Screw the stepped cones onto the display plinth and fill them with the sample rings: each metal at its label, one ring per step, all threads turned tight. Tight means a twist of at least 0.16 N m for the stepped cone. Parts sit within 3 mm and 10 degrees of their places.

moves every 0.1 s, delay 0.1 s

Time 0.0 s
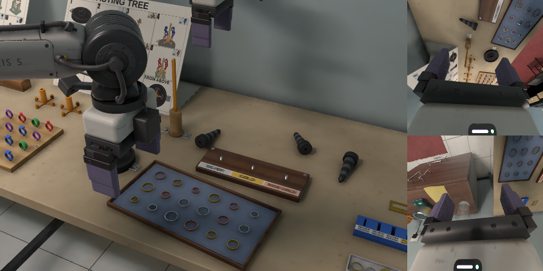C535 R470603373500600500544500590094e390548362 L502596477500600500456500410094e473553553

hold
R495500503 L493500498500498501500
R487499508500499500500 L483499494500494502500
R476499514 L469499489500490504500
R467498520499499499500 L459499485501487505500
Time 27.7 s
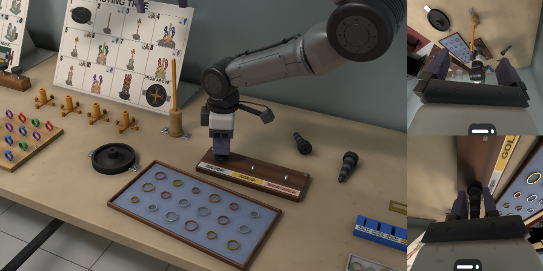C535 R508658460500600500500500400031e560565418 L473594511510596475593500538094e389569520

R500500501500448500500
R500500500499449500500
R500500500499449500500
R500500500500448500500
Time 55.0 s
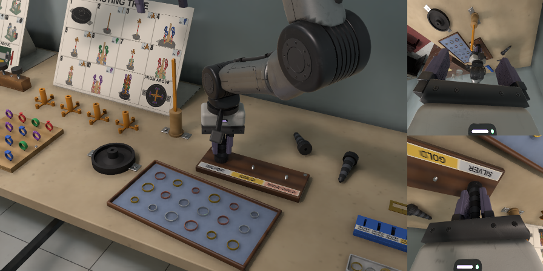C535 R508659460500600500402500518020e535569396 L473594511510596475593500538094e389569520

R499501500500552500500
R499501500500552500500e458502488
R499501500500551500500
R500500501500535500500
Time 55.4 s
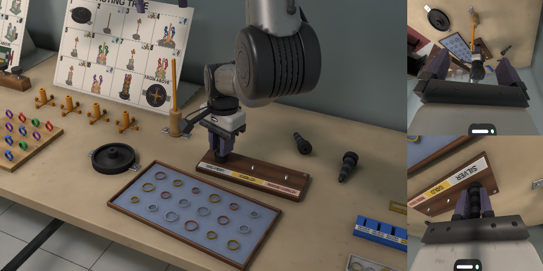C535 R508659460500600500442500582021e517570391 L473594511510596475593500538094e389569520

R500500500500514500500
hold
hold
R500500500500501500511
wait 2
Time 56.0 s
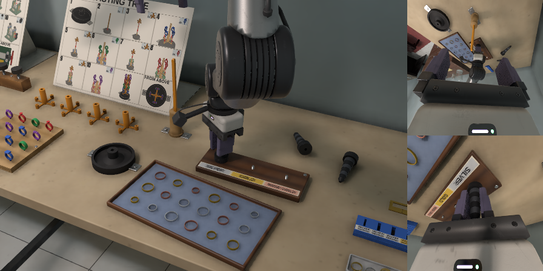C535 R508659460500600500452500588020e514570390 L473594511510596475593500538094e389569520

hold
hold
hold
R500500500500499500500
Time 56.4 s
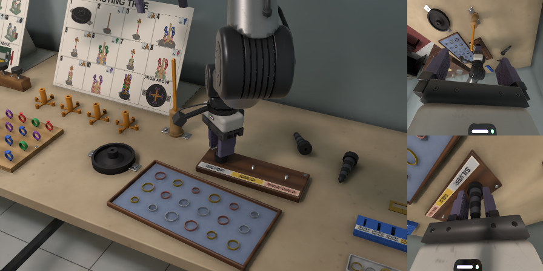C535 R508659460500600500453500588031e513570390 L473594511510596475593500538094e389569520

R500500501500482500500
R500500501500460500500
R501500500500449500500
R500500500500447500500
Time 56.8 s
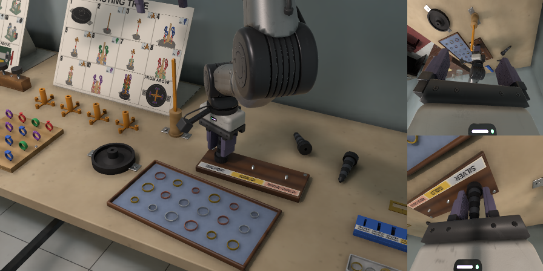C535 R508659460500600500417500555031e526570393 L473594511510596475593500538094e389569520

R500500500500447500500e545497519
R501500500500448500500
R501500499500465500500
R500500499500486501500
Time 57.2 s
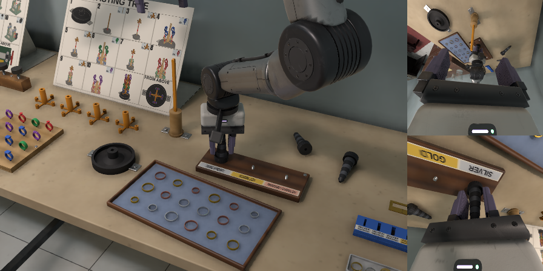C535 R508659460501600500400501492031e540569399 L473594511510596475593500538094e389569520

R499500500
hold
hold
hold
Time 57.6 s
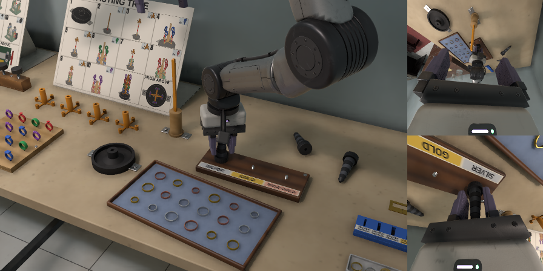C535 R508659460500600500401500486031e542569400 L473594511510596475593500538094e389569520

R500500500500501500469
hold
hold
hold
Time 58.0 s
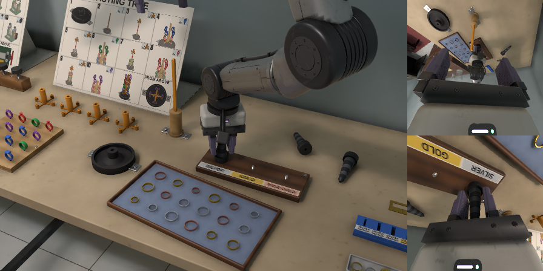C535 R508659460500600500401500487026e542569400 L473594511510596475593500538094e389569520

hold
hold
R499500500500505500500
R499500500500517500500
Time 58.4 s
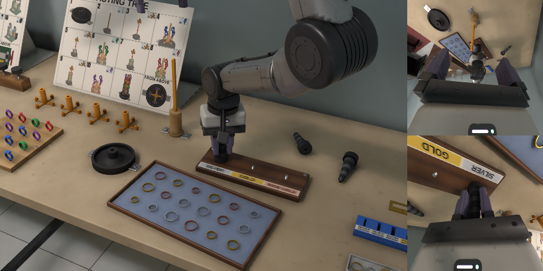C535 R508659460500600500401500489020e542569400 L473594511510596475593500538094e389569520

R499500500500528500500
R499500499500533500500
R499500499500534500500
R499500500500534500500
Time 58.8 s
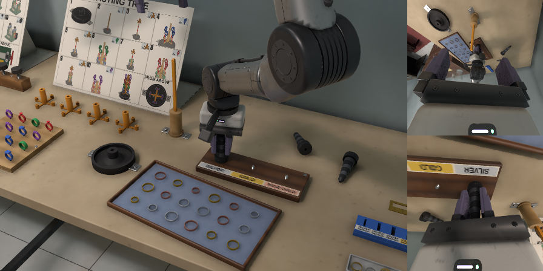C535 R508659460500600500404500526021e535569396 L473594511510596475593500538094e389569520

R499500500500534500500
R499500500500533500500
R499500500500533500500
R499500500500534500500e472501495
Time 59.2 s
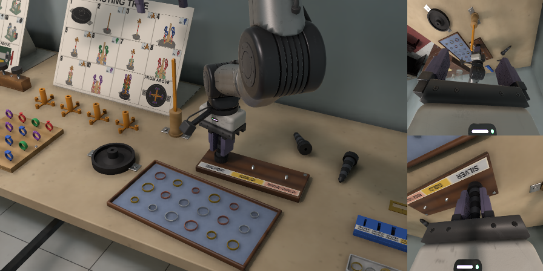C535 R508659460500600500432500573021e520570391 L473594511510596475593500538094e389569520

R500500500500529500500
R500500501500516500500
hold
R500500500
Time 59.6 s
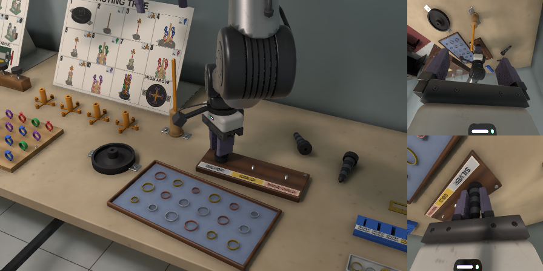C535 R508659460500600500453500588020e514570391 L473594511510596475593500538094e389569520

hold
R500500500500501500516
hold
hold
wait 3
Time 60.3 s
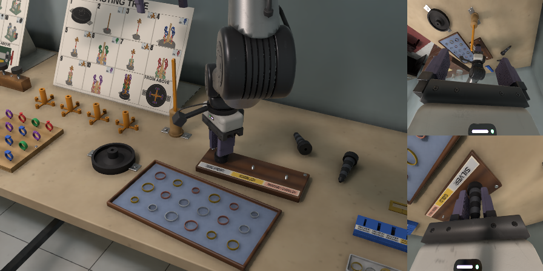C535 R508659460500600500453500588034e514570391 L473594511510596475593500538094e389569520

hold
hold
R500489500500492500500
R500477500500483500500
R502464501500473500500
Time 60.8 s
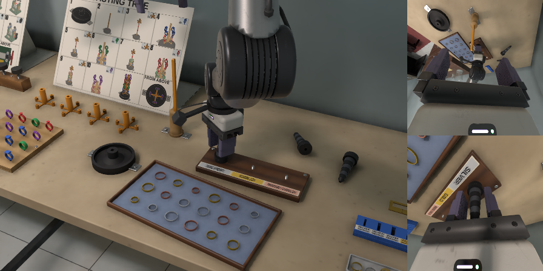C535 R508656460500600500446500584036e517569389 L473594511510596475593500538094e389569520

R503458502500465500504
R508470504501459500500
R513489507501456500500
R516498509501455500500
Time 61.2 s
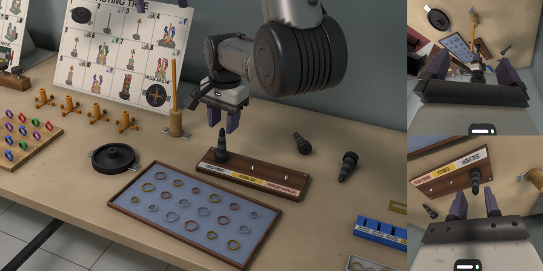C535 R510642461500600501410500544038e536565389 L473594511510596475593500538094e389569520

R517500509502456500500
R518501509502456500500
R517501509501456501500
R517500510501456501500
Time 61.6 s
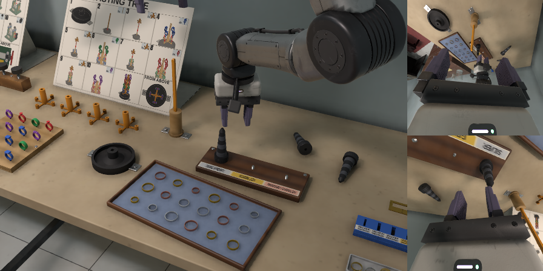C535 R516642464500600503401500486040e551563396 L473594511510596475593500538094e389569520

R517500509502456502500
R517500508501456502500
R517500508501456501500
R516501509501456502500
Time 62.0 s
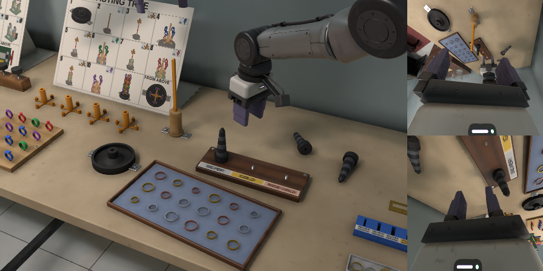C535 R524642468495600504431499427040e567557407 L473594511510596475593500538094e389569520

R517501508500456502500
R517500508500456502500
R517500508500456502500
R517502508500456503500
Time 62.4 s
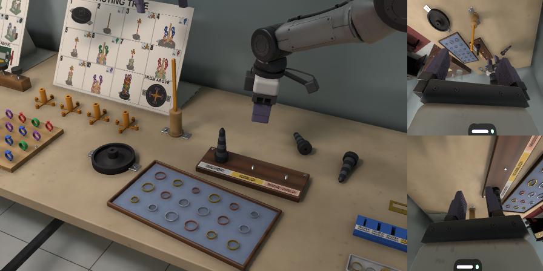C535 R531643471491600500492499400040e577551417 L473594511510596475593500538094e389569520

R518505508499456502500
R521510510499456502500
R524515511498456503500
R527519512497456502500
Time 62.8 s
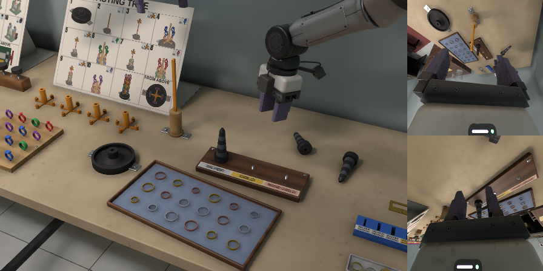C535 R540645475490599493555500417040e582547428 L473594511510596475593500538094e389569520

R527521513498455502500
R527522513498455502500
R527521512497457501500
R522516510498465500500
